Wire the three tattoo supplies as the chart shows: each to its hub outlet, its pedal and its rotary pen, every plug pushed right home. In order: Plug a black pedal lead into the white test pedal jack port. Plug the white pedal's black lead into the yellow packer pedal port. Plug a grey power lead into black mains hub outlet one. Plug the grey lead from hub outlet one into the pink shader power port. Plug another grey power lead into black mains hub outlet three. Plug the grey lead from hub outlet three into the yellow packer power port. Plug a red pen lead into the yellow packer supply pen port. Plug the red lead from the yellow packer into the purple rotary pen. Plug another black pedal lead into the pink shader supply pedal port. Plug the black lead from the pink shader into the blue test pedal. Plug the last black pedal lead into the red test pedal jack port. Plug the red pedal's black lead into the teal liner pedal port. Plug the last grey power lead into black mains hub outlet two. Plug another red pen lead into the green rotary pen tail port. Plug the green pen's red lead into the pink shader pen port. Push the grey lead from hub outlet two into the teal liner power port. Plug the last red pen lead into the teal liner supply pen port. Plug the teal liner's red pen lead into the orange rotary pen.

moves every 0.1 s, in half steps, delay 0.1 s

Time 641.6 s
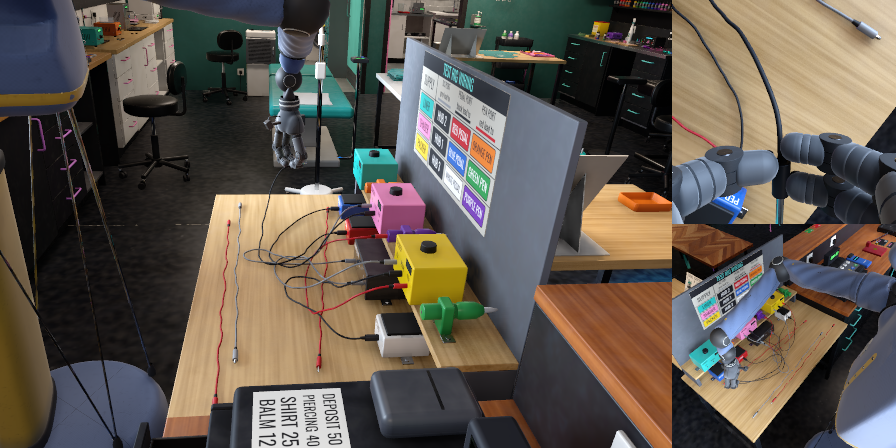C525 R476637638503600502453500588003t500484659i515507661m485513660e481513536

R558484495501536499500t500514492i500488493e504472499
R562486496499536499500
R568496496499534499500t500515491i500487492m500487493
R572516500501524499500
R574534505501512499500
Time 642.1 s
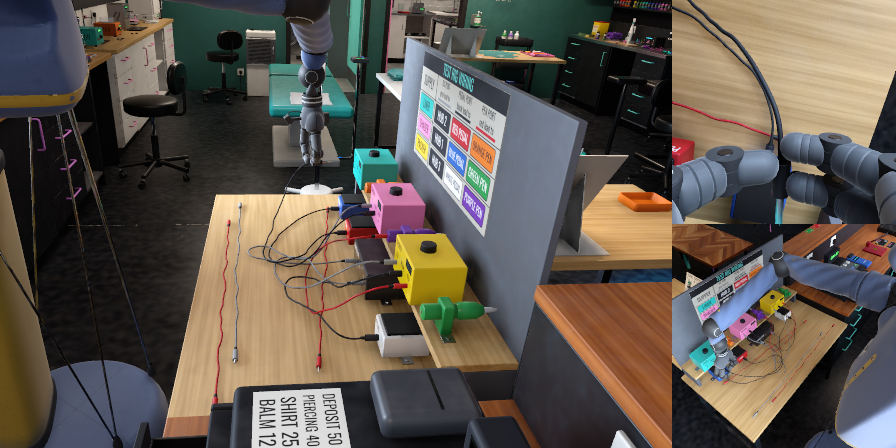C525 R492635637504600500481500598002t500484659i515507661m485513660e481511536

R562532505
R545518508500502497500
R521506507
hold
hold
